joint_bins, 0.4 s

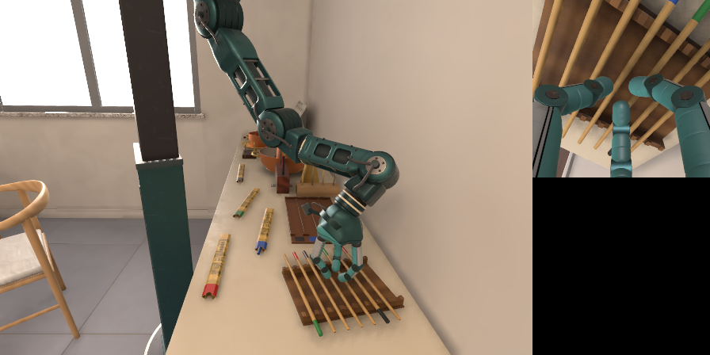R joints 68 34 52 -34 -109 -59, 193 -426 49, 0 0 -100, 98 -22 0, 19, tips 0 -18 153, 15 9 153, -15 9 152. Torso joints 761. Base. Camera -169 -821 460, 41 84 -35, 90 -43 1

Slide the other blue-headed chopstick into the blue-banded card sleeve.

128 131 114 130 137 136 33 128 128 128 128 128 128 128 128 128 128 128 128 128
